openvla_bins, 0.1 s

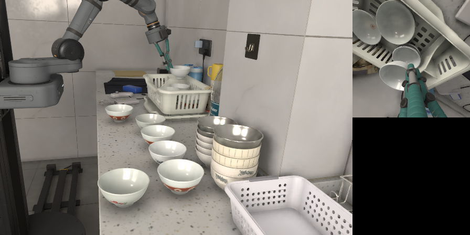R -38 -253 1400, 34 88 33, -94 35 4, 7. Camera 394, 5 -95 -31

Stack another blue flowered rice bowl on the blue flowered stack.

127 140 132 128 128 128 0
